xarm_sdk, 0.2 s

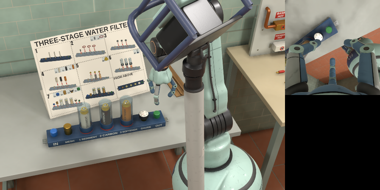R 264 -158 182, -1 1 -100, -97 26 1, 69, tips 0 -43 147, 37 21 146, -37 21 147. Base. Camera -335 944 1266, 40 -64 -65, -85 -53 1
arm.set_servo_cartesian([263.5, -158.3, 182.3, 179.6, 0.2, -105.0])
arm.set_gripper_position(414)
arm.move_thumb(0.0, -43.1, 146.8)
arm.move_index(36.8, 21.2, 146.5)
arm.move_middle(-36.7, 21.3, 146.7)
base.move(0.0, 0.0, 0.0)

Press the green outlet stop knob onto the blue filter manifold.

finish()
